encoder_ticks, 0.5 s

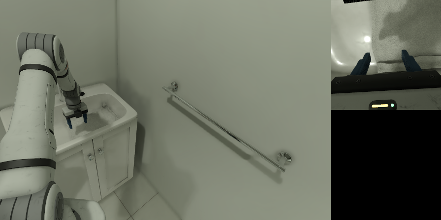R joints -17 56 89 0 35 -28, 629 176 801, -1 0 -100, 70 -71 0, 70. Torso joints 546. Camera -71 -216 1532, 78 -9 -62, 2 -99 16
1853,2689,3057,2049,2451,1733,70,546

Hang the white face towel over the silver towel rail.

1851,2753,3032,2050,2410,1735,70,546
